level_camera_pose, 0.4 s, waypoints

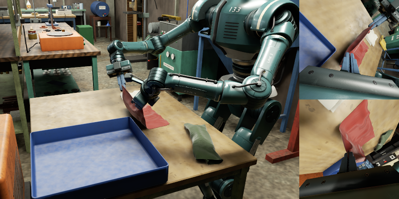R -114 407 1156, 21 75 -63, 96 -26 1, 2. L -35 406 968, -31 69 65, 57 -41 71, 2. Base. Camera 518, 1 37 93, 100 -2 0
R471602539521575437596474501002 L491602492469569565557459571002 B500500500

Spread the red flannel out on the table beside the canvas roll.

R475602541515575436599491513003 L495602494467568566577479561003
